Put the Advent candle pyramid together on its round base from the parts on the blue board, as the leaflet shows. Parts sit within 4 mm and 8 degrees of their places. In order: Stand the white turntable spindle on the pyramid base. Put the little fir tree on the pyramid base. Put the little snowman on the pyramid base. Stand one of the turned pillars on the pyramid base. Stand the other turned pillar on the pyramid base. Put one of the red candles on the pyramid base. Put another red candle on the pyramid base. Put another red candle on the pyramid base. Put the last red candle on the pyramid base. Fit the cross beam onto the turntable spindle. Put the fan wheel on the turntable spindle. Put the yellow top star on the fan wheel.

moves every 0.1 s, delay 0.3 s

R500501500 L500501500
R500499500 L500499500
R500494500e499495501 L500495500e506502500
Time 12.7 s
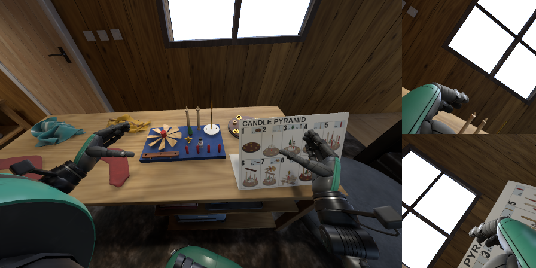C543 R566572316449484584586490550096t515488623i521606624m504606625r487607622l472604602e561603182 L439573324588518544539524411096t515512623i521394624m504394625r487393622l472396602e406574197 E519537

R500488499e498488501 L500489499e511503500
R500482499e497482501 L499482499e511497500
R500478499e498480502 L499478499500500500500e506491501
R500473500501500500500e499479503 L500474499e503488502
R500475500e499480503 L500475500e502486502
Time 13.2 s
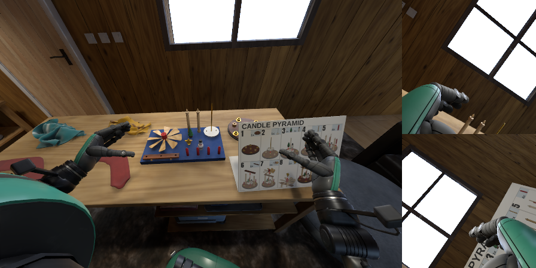C543 R567572317449484584586490550096t515488623i521606624m504606625r487607622l472604602e561605183 L439572325588517543539524411096t515512623i521394624m504394625r487393622l472396602e409579199 E519537

R500478500e498480502 L500478500e501485502
R500481500e498480502 L500480500e501485502
R500482500e498480501 L500482500e501485501
R500483500e499480501 L500483500e501484501
R500482500e499480501 L500482500e501484501
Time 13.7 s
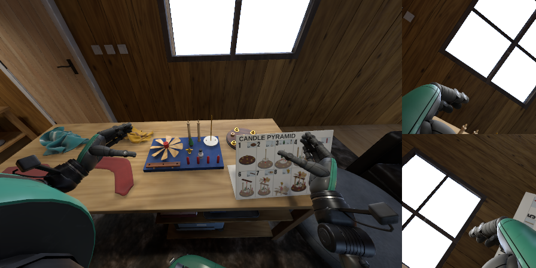C540 R568571321449483584586489550096t515488623i521606624m504606625r487607622l472604602e561607188 L441572329588517543539524411096t515512623i521394624m504394625r487393622l472396602e413587204 E519537

R500482501e499480501 L500481500e501484502
R500481501499500500500e498480502 L500481500e501483502
R500481500e498479502 L500481500e501483502
R500481500e498479501 L500481500e502483502
R500482500e498479501 L500482500e503483502
